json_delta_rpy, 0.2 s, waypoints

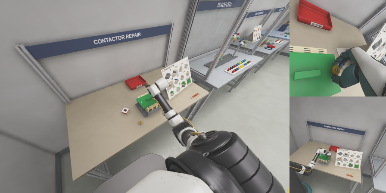R 515 -442 120, 0 0 -100, 83 -55 0, 21, tips 15 30 124, 24 66 125, 6 65 125, -9 40 59, -21 40 53. Base. Head -32 46. Camera 60 -47 709, 59 -36 -72, -52 -85 0

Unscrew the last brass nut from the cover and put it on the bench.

{"arm": {"rotation": {"roll": 0.4, "pitch": -0.3, "yaw": 27.4}, "grip": 0.07, "thumb": {"thumb_x": 1.9, "thumb_y": 12.0, "thumb_z": -3.7}, "index": {"index_x": -1.0, "index_y": -7.6, "index_z": -1.9}, "middle": {"middle_x": -0.4, "middle_y": -5.3, "middle_z": -1.9}, "ring": {"ring_x": 0.0, "ring_y": 0.6, "ring_z": -1.7}, "little": {"little_x": 0.1, "little_y": 0.5, "little_z": -1.3}}, "base": {"forward": 0.0, "left": 0.7, "turn_left": 0.0}}
